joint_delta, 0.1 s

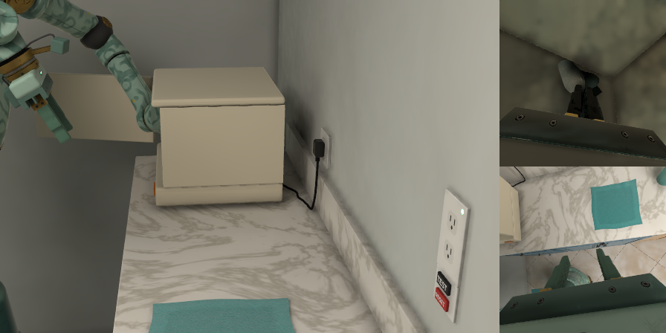R joints 110 27 -116 114 -121 57 -142, 467 -30 1204, 35 31 -88, 66 -75 0, 50. L joints -9 67 -34 86 -26 -45 -28, 406 599 971, 76 46 -46, 60 -77 22, 7. Torso joints 530. Camera 1313 -840 1549, -47 82 -34, 87 50 1

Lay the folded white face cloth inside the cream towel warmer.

L533495471500569458410497
